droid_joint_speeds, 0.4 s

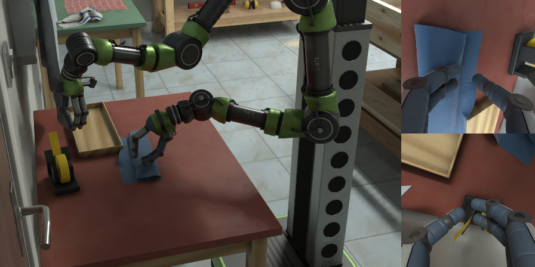R joints -22 41 68 -29 -95 -103, 696 0 898, 4 22 -97, -53 83 17, 9, tips 0 -13 144, 12 12 146, -12 13 146. L joints -28 -16 115 -52 -36 -127, 518 92 814, 59 1 -81, 81 1 59, 15, tips 0 14 146, 12 -16 148, -12 -21 149. Torso joints 565. Base. Camera 704 1566 1650, -22 -86 -46, -97 25 -1

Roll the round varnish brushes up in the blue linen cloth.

[-0.11, -0.53, 0.69, 0.17, 0.31, -1.10, 0.93, 0.000, 0.000, 0.001, 0.000, 0.001, 0.001, 0.000, 0.000, 0.002, 0.23, 0.40, -0.06, 0.91, -0.70, -0.84, 0.92, 0.000, 0.000, 0.000, 0.000, 0.000, 0.000, 0.000, 0.008, -0.001, 0.000, 0.000, 0.000, 0.000]
